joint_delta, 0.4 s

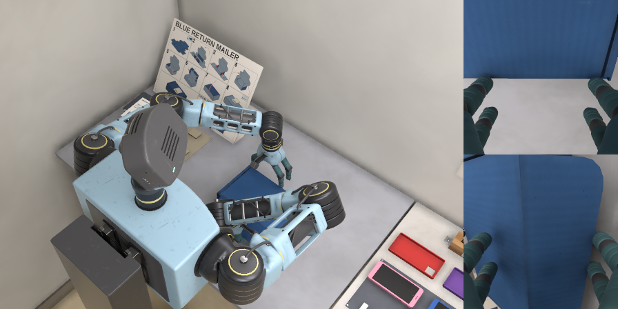R joints 86 7 -127 119 34 -83 -49, 370 -14 66, 60 -1 -80, -80 2 -60, 102, tips 18 -58 131, 19 60 130, -19 60 131, -19 -58 131. L joints 75 13 -90 66 75 -78 -37, 549 45 92, 7 -1 -100, 3 100 -1, 98, tips 19 57 132, 19 -57 132, -19 -57 131, -19 57 131. Torso joints 802. Base. Camera -309 -546 1410, 48 43 -77, 66 -75 0

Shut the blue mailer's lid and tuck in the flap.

R550555557489620573390489t500499500i500497501m500498501r500500500 L498496495495497501496501t500500500i500499500m500500500r500500500 B500500500
